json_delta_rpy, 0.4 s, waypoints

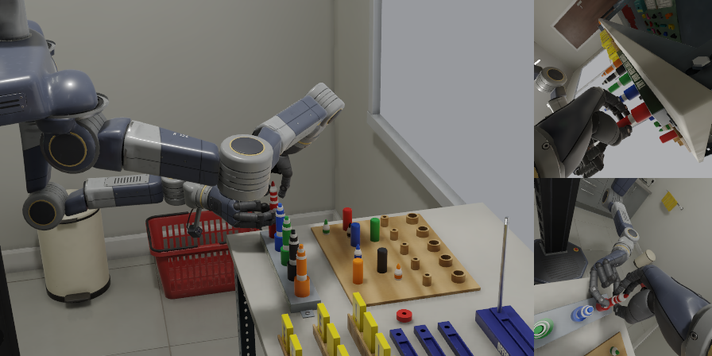R 508 -107 124, 0 0 -100, -52 85 0, 20, tips 15 29 124, 23 64 125, 6 64 125, -10 40 66, -22 39 59. L 501 -105 71, 93 -35 -5, 35 94 0, 12, tips 15 -31 124, 24 -59 125, 6 -59 125, -10 -42 56, -22 -42 51. Base. Camera -191 -1640 905, 37 83 -41, 91 -42 -4

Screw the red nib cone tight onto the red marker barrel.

{"right": {"position": {"x": 1.0, "y": 0.3, "z": -0.4}, "rotation": {"roll": -0.4, "pitch": 0.3, "yaw": -1.5}, "grip": 0.11, "thumb": {"thumb_x": 0.0, "thumb_y": 5.0, "thumb_z": 0.0}, "index": {"index_x": 0.0, "index_y": -4.0, "index_z": 0.0}, "middle": {"middle_x": 1.0, "middle_y": -5.0, "middle_z": 0.0}, "ring": {"ring_x": 0.0, "ring_y": 0.1, "ring_z": -0.4}, "little": {"little_x": 0.0, "little_y": 0.0, "little_z": 1.0}}, "left": {"position": {"x": -0.2, "y": 0.4, "z": 0.1}, "rotation": {"roll": -0.1, "pitch": -0.1, "yaw": 0.0}, "grip": 0.00, "thumb": {"thumb_x": 1.3, "thumb_y": -17.4, "thumb_z": -4.7}, "index": {"index_x": -2.0, "index_y": 11.7, "index_z": -4.6}, "middle": {"middle_x": -0.6, "middle_y": 9.1, "middle_z": -4.3}, "ring": {"ring_x": -0.1, "ring_y": -0.2, "ring_z": -0.1}, "little": {"little_x": 0.7, "little_y": 0.8, "little_z": 0.8}}, "base": {"forward": 0.1, "left": 0.0, "turn_left": 0.0}}
